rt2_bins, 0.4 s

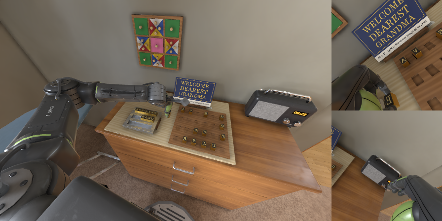R 436 -307 353, 0 0 -100, 100 0 0, 96, tips 15 -12 123, 21 106 124, 4 106 125, -13 107 122, -28 104 102. L 499 192 83, 0 0 -100, -99 -12 0, 10, tips 15 -29 124, 16 -64 125, 6 -45 63, -10 -43 56, -22 -42 51. Base. Head 24 45. Camera 97 32 534, 65 28 -71, 40 -92 0

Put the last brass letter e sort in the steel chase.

0 128 129 128 128 128 128 0 128 128 128 128 128 128 128 128 128 128 128 128 128 128 128 105 197 128 128 128 128 255 128 128 128 128 128 128 128 128 128 128 128 128 128 128 128 128 128 128 128 128
